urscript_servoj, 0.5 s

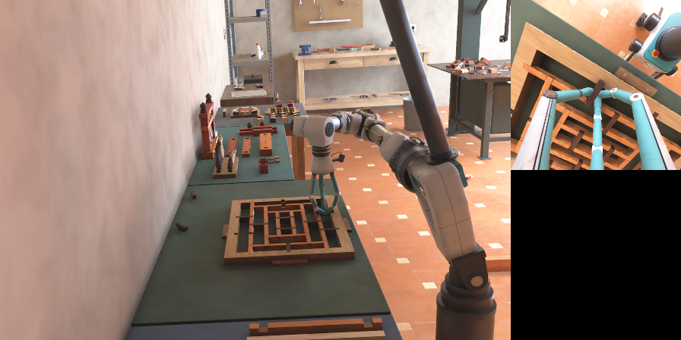R joints 144 83 -109 133 -77 102 140, 377 -304 32, -3 -4 -100, -2 100 -4, 6, tips 0 -12 199, 4 7 197, -4 7 197. Torso joints 126. Base. Camera 548 1380 710, 3 -96 -29, -100 -1 -6
servoj([2.5083, 1.4401, -1.8985, 2.3214, -1.3374, 1.7750, 2.4384])
rq_move(246)
set_thumb([0.000, -0.012, 0.199])
set_index([0.004, 0.007, 0.197])
set_middle([-0.004, 0.007, 0.197])
set_torso([0.126])
set_base([0.000, 0.000, 0.0000])

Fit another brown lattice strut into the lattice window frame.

servoj([2.5063, 1.4684, -1.8917, 2.3398, -1.3611, 1.7632, 2.4171])
rq_move(223)
set_thumb([0.000, 0.012, 0.189])
set_index([-0.017, -0.010, 0.185])
set_middle([0.018, -0.010, 0.185])
set_base([0.000, 0.000, -0.0001])
